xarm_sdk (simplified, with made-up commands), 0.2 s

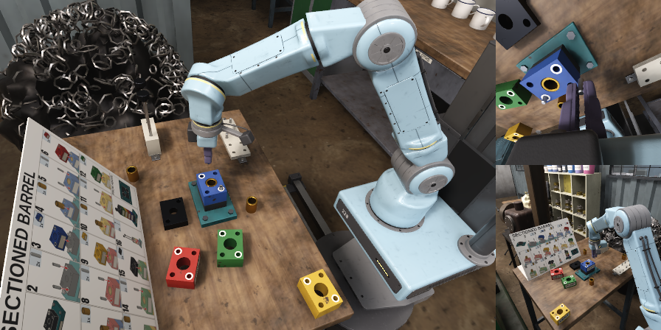R 563 -180 116, 0 0 -100, -35 -94 0, 6. Base. Camera 702 363 667, -29 -64 -72, -93 35 7
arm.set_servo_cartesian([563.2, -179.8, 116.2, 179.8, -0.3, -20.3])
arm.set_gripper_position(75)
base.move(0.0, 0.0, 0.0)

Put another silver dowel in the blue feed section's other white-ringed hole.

arm.set_servo_cartesian([584.9, -158.4, 111.2, 179.8, -0.3, -16.3])
arm.set_gripper_position(0)
